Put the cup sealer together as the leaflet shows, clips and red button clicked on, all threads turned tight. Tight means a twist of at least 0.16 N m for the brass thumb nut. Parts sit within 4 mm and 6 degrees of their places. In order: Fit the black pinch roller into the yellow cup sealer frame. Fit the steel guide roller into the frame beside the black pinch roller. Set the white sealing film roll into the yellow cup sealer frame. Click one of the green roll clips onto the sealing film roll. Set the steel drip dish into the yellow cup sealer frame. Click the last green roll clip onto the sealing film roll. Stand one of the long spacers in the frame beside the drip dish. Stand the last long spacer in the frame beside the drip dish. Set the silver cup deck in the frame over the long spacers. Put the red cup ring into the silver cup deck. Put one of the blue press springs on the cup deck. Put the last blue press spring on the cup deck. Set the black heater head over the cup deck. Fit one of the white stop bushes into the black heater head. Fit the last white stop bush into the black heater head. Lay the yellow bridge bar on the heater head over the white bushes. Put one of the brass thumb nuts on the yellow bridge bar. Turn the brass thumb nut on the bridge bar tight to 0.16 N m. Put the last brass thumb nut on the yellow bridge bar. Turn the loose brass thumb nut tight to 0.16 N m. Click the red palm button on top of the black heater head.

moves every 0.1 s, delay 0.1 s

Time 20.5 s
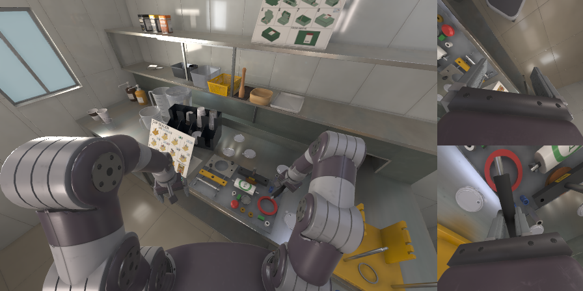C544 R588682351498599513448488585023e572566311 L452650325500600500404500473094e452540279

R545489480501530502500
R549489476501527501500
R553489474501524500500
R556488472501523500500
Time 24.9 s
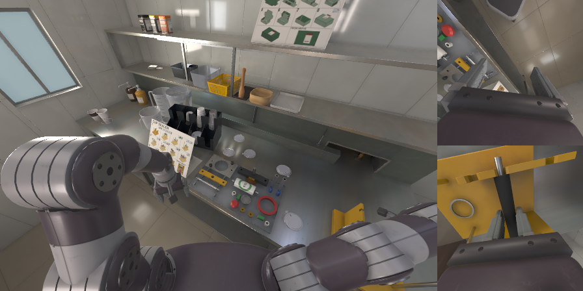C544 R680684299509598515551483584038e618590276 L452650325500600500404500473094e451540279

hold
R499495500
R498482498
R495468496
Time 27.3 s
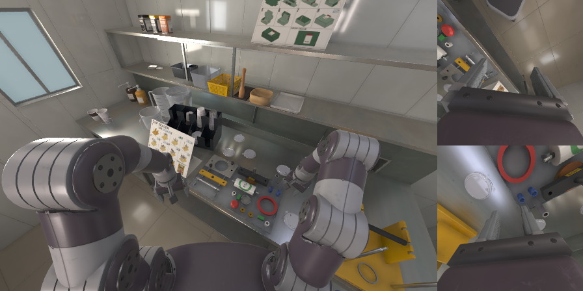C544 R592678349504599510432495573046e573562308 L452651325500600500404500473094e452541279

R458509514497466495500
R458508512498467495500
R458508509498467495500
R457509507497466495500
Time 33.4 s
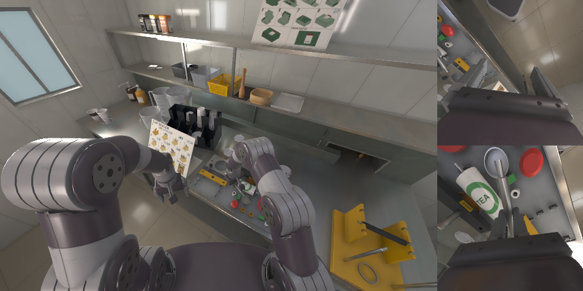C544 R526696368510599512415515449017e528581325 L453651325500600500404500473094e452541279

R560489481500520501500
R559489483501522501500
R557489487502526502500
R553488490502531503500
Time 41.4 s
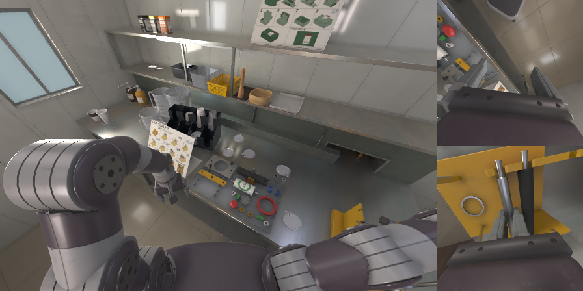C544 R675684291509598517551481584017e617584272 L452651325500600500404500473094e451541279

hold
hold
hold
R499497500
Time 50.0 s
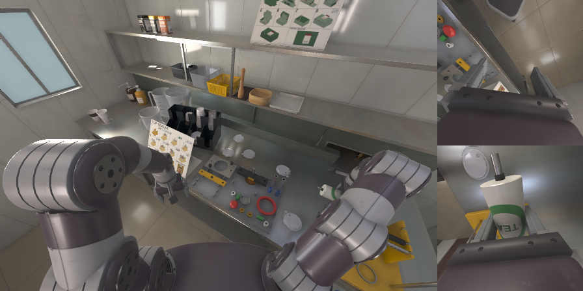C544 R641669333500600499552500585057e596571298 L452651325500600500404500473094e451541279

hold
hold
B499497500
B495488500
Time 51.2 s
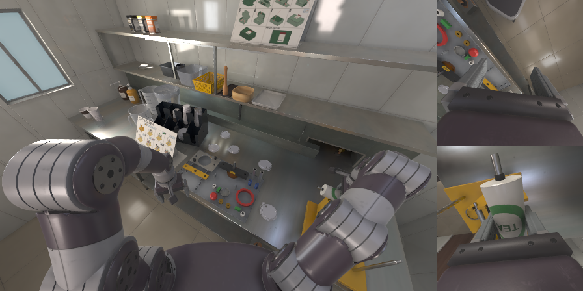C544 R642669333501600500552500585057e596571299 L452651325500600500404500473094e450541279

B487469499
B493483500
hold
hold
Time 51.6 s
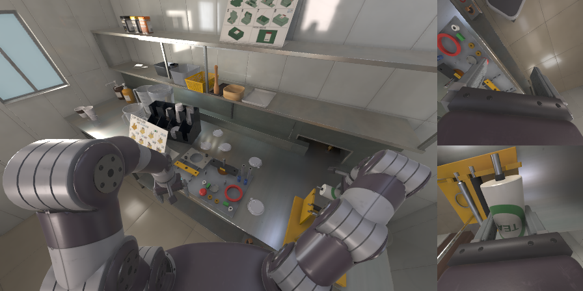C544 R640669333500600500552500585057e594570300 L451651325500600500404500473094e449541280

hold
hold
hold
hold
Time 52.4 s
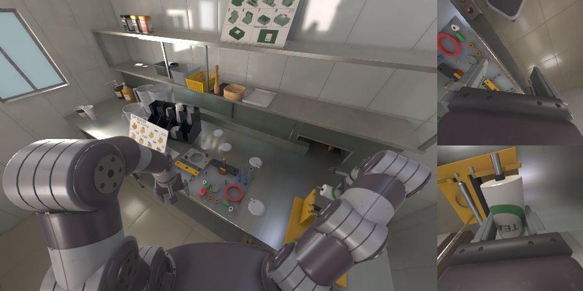C544 R642669333501600499552500585057e596571299 L452651325500600500404500473094e451541279

R499499498
hold
R499499498501500500500
hold
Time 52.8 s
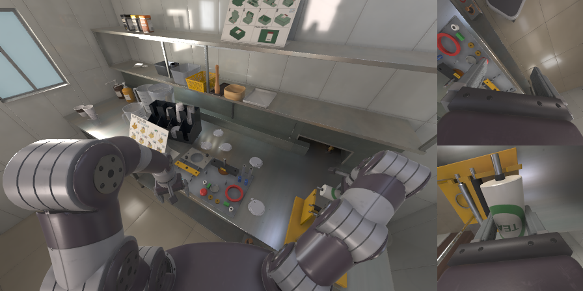C544 R642669333501600499552500585057e597571298 L452651325500600500404500473094e451541279

R498497499
hold
hold
hold
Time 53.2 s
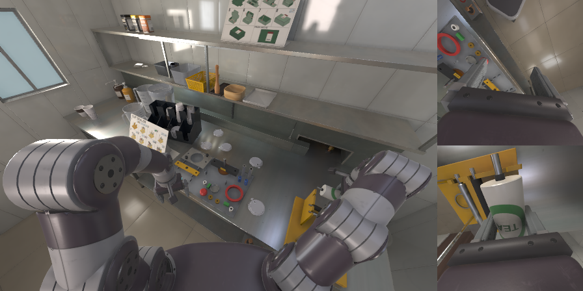C544 R642669333501600500552499585057e597571298 L452651325500600500404500473094e451541279

hold
hold
R498497499
R498496498
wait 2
R498498499
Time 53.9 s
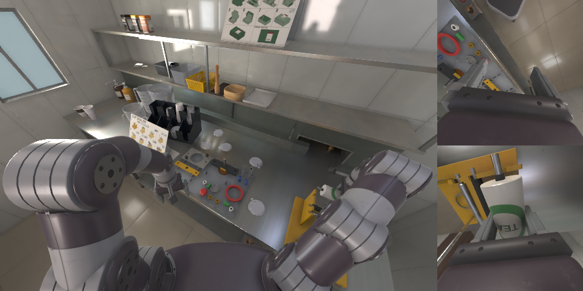C544 R642669332501600500552499585057e597570298 L452651325500600500404500473094e451541279

hold
R500503499499500499500
R502514498498501496500
R502519498498501496500
R501516499
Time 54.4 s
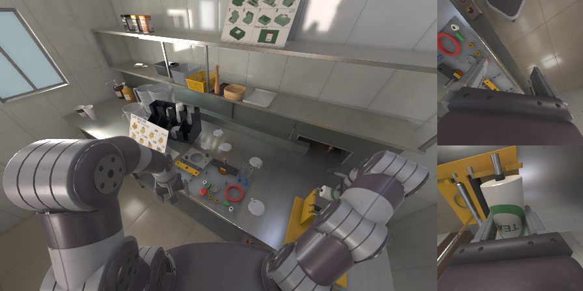C544 R642672332503600498552500585057e597572299 L452651325500600500404500473094e451541279

R500512499500500499500
R499511498
R498511498
R498511499
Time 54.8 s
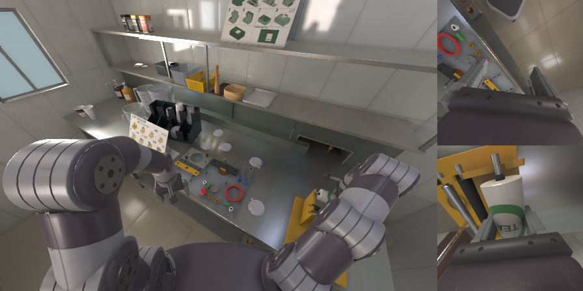C544 R643679332505600498553500585057e598576301 L452651325500600500404500473094e451541279

R499510499
R499511499
R498508499
R498502499
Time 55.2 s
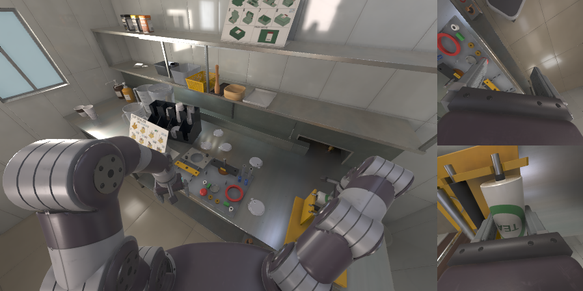C544 R643684332505600498553499585057e600580302 L452651325500600500404500473094e451541279

hold
hold
hold
R499499499500500500514
hold
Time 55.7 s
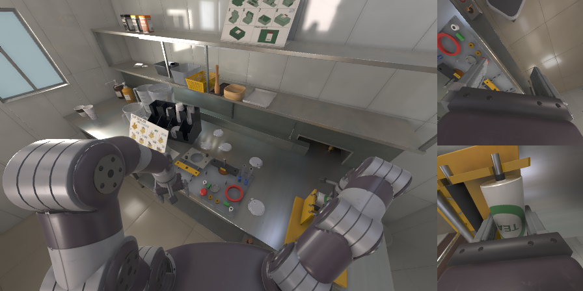C544 R642686332505600498553499585057e600581302 L452651325500600500404500473094e451541279

hold
hold
R499490499
R498474499
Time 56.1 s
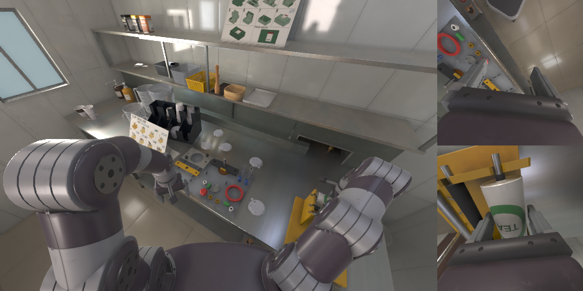C544 R643687332505600498553499585071e601581303 L452651325500600500404500473094e452541279

R489464502
R474464506
R462469509
R456473511
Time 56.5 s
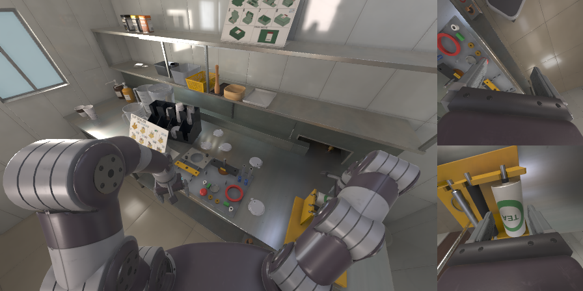C544 R640676333505600498553499585071e594572301 L452651325500600500404500473094e451541279

R454477511
R454478511
R452484512500495501484
R447494515499486501500
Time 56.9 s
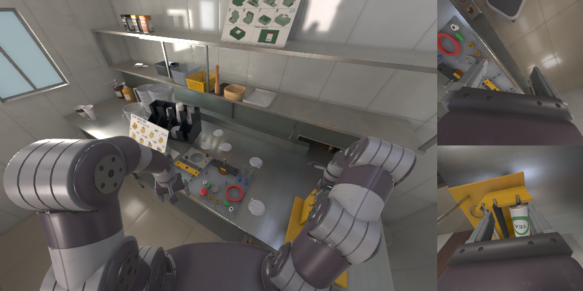C544 R620664339506600498553499585071e582561301 L452651325500600500404500473094e452541279

R443505517499477501500
R442513518499471502500
R441517519499467502500
R440519518500466502500
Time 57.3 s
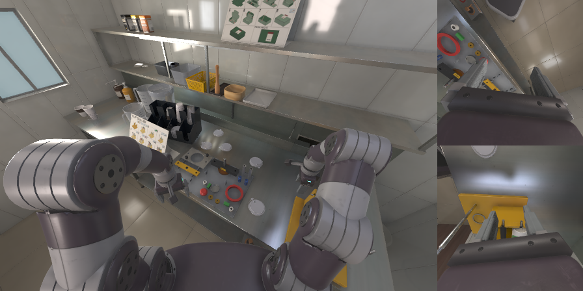C544 R597665347506600498525500597055e571558305 L453651325500600500404500473094e452541279

R447516515500466502500
R458513511499466502500
R465511508499465502500
R468510506500465502500
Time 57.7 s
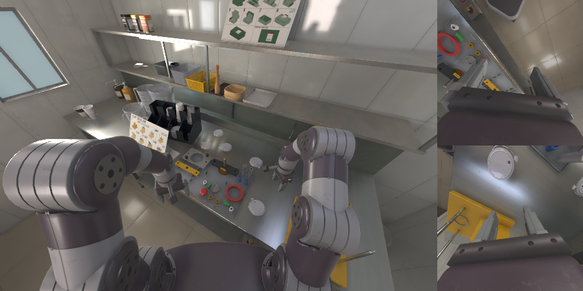C544 R575672354505600499476502597055e561561311 L453651325500600500404500473094e452541279

R469509505499465502500
R469509504499465501500
R469509504500466501500
R469509502499466501500
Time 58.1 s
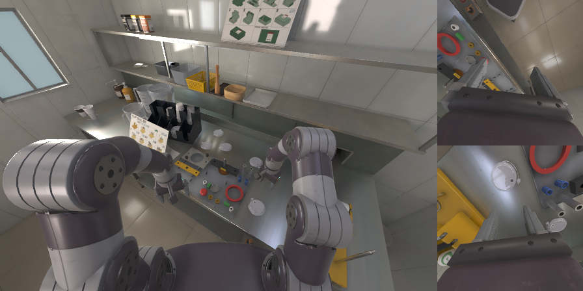C544 R562676357504600500431503572055e554564315 L452651325500600500404500473094e452541279

R469509501499466501500
R469509500499466502500
R469508499500466502500
R470508498500466501500
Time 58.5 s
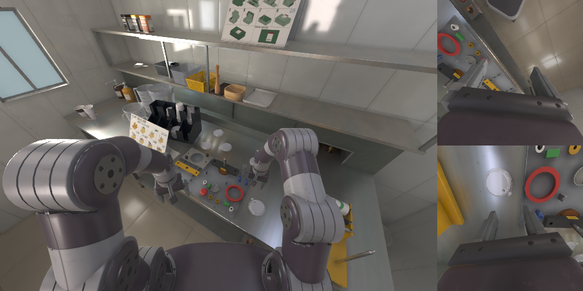C544 R550680358503600500406503534055e547567317 L453651325500600500404500473094e452541279

R470509498499466501500
R470509498499466501500
R464509504500469501500
R454510513500473501500
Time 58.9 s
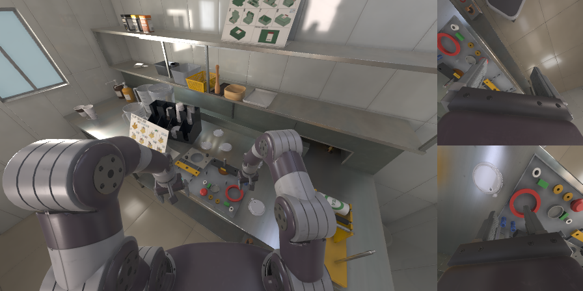C544 R536685357502600500403502478055e539570319 L453651325500600500404500473094e452541279

R447511519500476501500
R444512523500478501500
R442512525500478501500
R443512525500478501500
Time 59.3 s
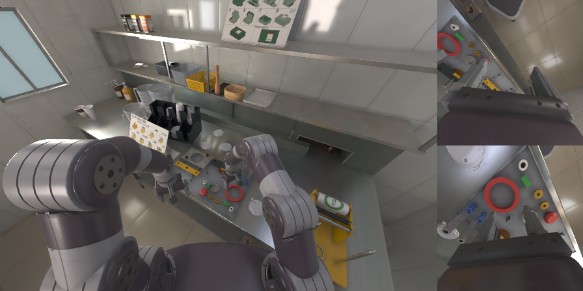C544 R514690365502600500418502443055e526578323 L453651325500600500404500473094e452541279

R444512525500478502500
R444512525500479502500
R454509520501483501500
R475505511501490501500
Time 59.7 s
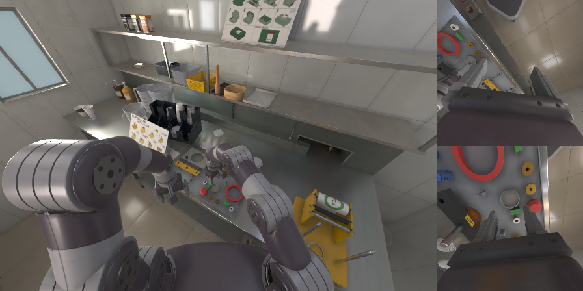C544 R490695376501600499441500419055e513596327 L453651325500600500404500473094e452541278

R491501505
hold
hold
R501499499
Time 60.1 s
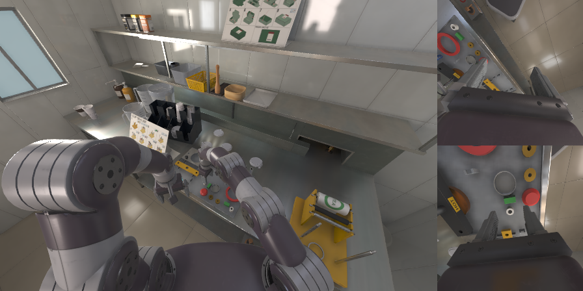C544 R483697379501600500449500414055e510602328 L453651325500600500404500473094e452541278

hold
hold
hold
hold
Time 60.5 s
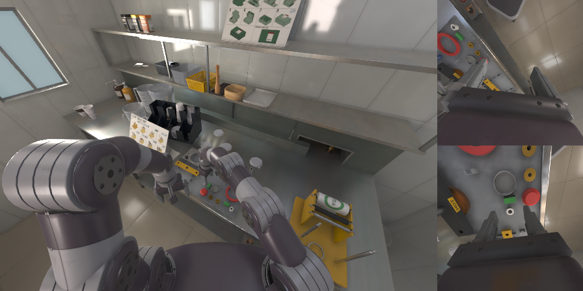C544 R483697379501600500448500414055e510602328 L453651325500600500404500473094e452541278

R503499499
hold
R502499500
hold
hold
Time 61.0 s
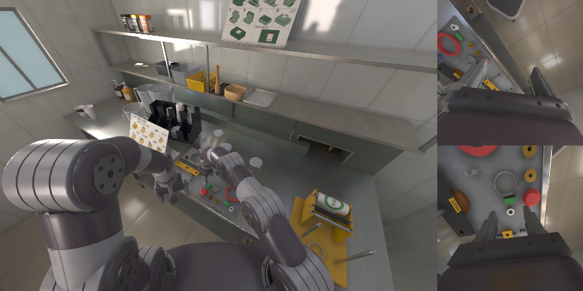C544 R483697379501600500448500414055e510602328 L453651325500600500404500473094e452541278

R500521498501499501486
R500541498501498501500
R501544498
R500534499
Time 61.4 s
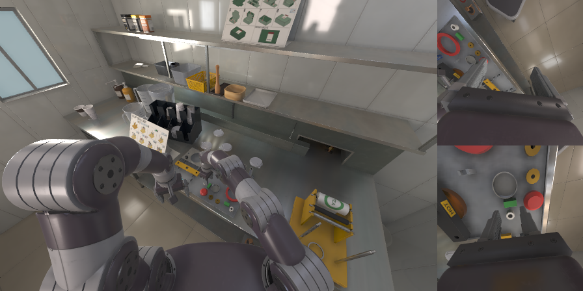C544 R483706379500600500449500414041e510609329 L453651325500600500404500473094e452541279

R500524498
R501516498
R501507499
hold
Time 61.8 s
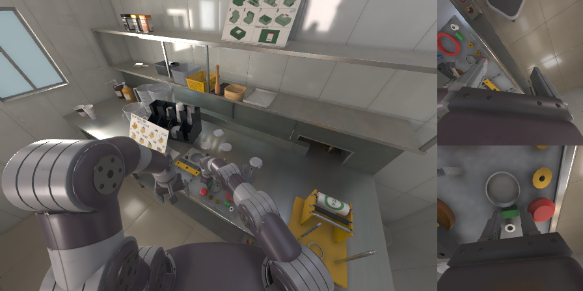C544 R483717379500600500450500414041e510619329 L453651325500600500404500473094e452541278

hold
R501499499500499500460
hold
hold
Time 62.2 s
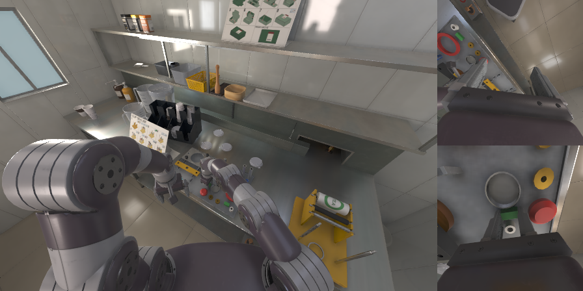C544 R483718379500600500450500413033e510620329 L453651325500600500404500473094e452541278

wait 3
R501486499
R502473498
R511464495500501500500
R523463489500502500500
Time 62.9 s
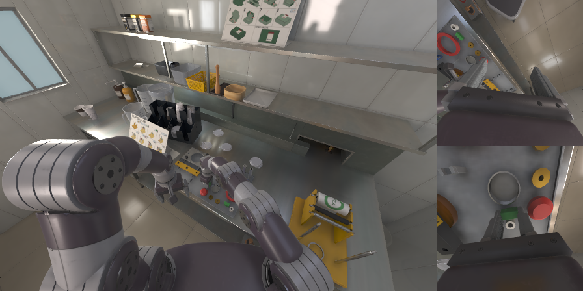C544 R483712379500600501451501413033e510614329 L453651325500600500404500473094e452541278

R538470483500504500500
R550481478499505500500
R556486476499505500500
R557488475499505499500
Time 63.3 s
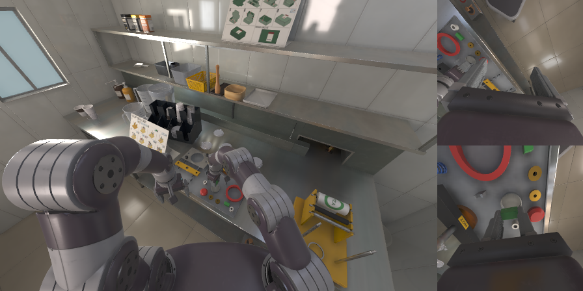C544 R497701373499600502446501416033e517594327 L453651325500600500404500473094e452541279

R556488475499505499500
R556487476499505499500
R556487477499505499500
R558487479500504499500
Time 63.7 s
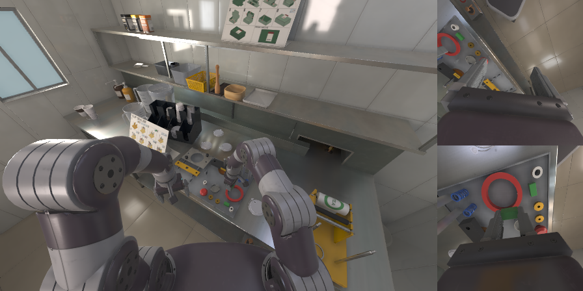C544 R521696363499600501440500420033e531581324 L453651325500600500404500473094e452541279

R559485486500499499500
R558483494499493499500
R559482496499490499500
R559482495500489499500
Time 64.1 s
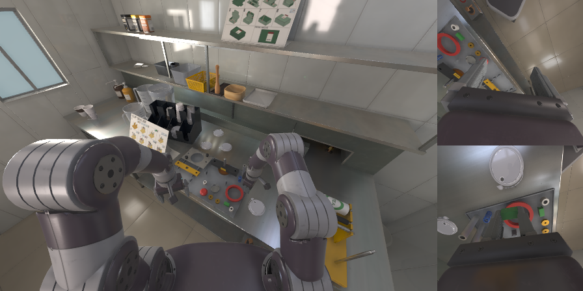C544 R545690358499600501442500419033e546573321 L453651325500600500404500473094e452541279

R558481492500489499500
R558481489500489498500
R557481485500490498500
R556481483500492499500
